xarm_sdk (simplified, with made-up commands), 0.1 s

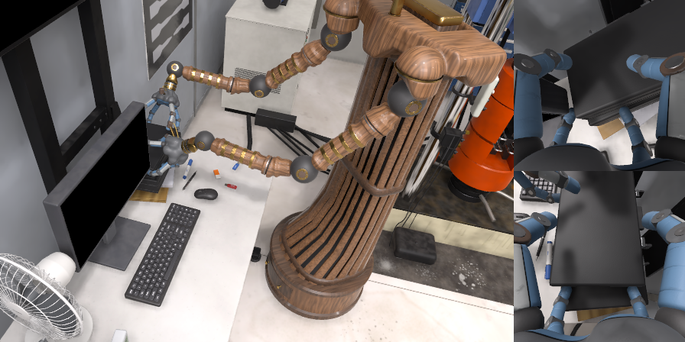R 795 -476 200, 45 58 -69, 35 -82 -45, 172, tips 0 -94 179, 95 0 179, -1 97 178, -96 2 178. L 859 -264 193, 65 -49 -58, -40 -87 29, 123, tips 0 69 179, 69 0 179, 0 -74 179, -69 0 179. Camera 1068 1128 1407, -34 -66 -67, -92 37 10
right.set_servo_cartesian([795.2, -475.8, 199.7, -146.4, -34.6, 2.8])
right.set_gripper_position(747)
right.move_thumb(0.0, -94.3, 179.1)
right.move_index(94.6, 0.0, 178.8)
right.move_middle(-1.4, 97.0, 178.2)
right.move_ring(-96.2, 1.8, 178.3)
left.set_servo_cartesian([858.7, -264.3, 192.6, 153.3, -49.9, -3.4])
left.set_gripper_position(537)
left.move_thumb(0.0, 69.4, 178.8)
left.move_index(69.2, 0.3, 178.7)
left.move_middle(0.5, -73.6, 178.6)
left.move_ring(-69.0, -0.3, 178.7)

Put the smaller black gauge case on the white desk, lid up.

right.set_servo_cartesian([799.8, -464.2, 199.5, -145.8, -34.6, 2.4])
right.set_gripper_position(696)
right.move_thumb(0.0, -94.4, 179.1)
right.move_index(94.3, 0.0, 178.7)
right.move_middle(0.0, 94.3, 178.7)
right.move_ring(-94.3, 0.0, 178.7)
left.set_servo_cartesian([852.3, -278.9, 192.6, 152.6, -49.9, -3.4])
left.set_gripper_position(519)
left.move_thumb(0.0, 69.6, 178.8)
left.move_index(69.6, 0.3, 178.8)
left.move_middle(0.0, -69.4, 178.6)
left.move_ring(-69.4, -0.3, 178.8)
